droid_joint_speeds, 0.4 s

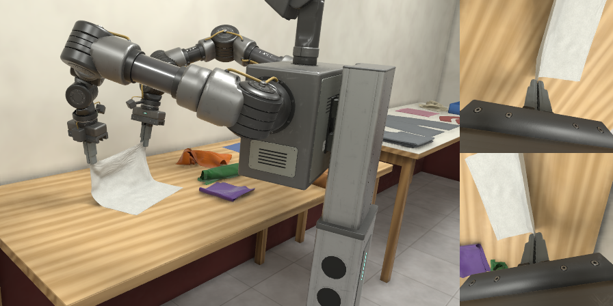R joints 110 8 -126 76 -50 28 -108, 625 -89 941, 3 17 -98, 100 2 4, 2. L joints 107 19 -119 79 -60 24 64, 622 165 942, 3 -17 -98, -100 -2 -3, 2. Torso joints 701. Base. Camera -280 1061 1346, 42 -86 -28, -89 -46 7

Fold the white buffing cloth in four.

[0.03, 0.16, 0.05, 0.45, 0.08, -0.40, 0.14, 1.00, 0.01, 0.13, 0.03, 0.44, 0.10, -0.34, 0.30, 1.00, 0.003, 0.000, 0.000, 0.000]
